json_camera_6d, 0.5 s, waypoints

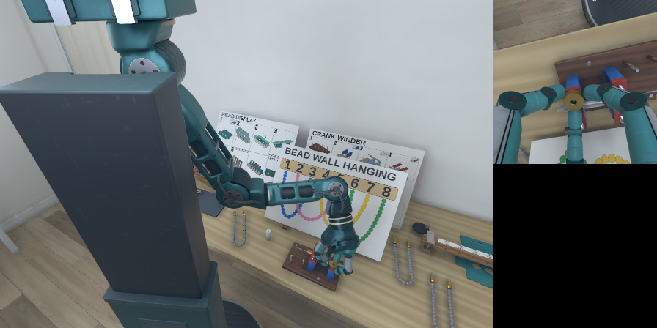R 257 294 732, 2 83 56, -31 -53 79, 27, tips 0 -23 153, 18 11 152, -18 11 153. Base. Camera 738, -3 -83 -56
{"arm": {"position": [0.257, 0.294, 0.732], "rotation": [-0.951, 0.188, -0.246, -0.309, -0.527, 0.792], "gripper": 0.027, "thumb": [0.000, -0.023, 0.153], "index": [0.018, 0.011, 0.152], "middle": [-0.018, 0.011, 0.153]}, "base": [0.000, 0.000, 0.000]}

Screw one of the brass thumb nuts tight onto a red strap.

{"arm": {"position": [0.257, 0.294, 0.732], "rotation": [-0.377, 0.521, -0.766, -0.926, -0.187, 0.328], "gripper": 0.007, "thumb": [0.000, -0.021, 0.153], "index": [0.015, 0.009, 0.152], "middle": [-0.015, 0.009, 0.152]}, "base": [0.000, 0.000, 0.000]}
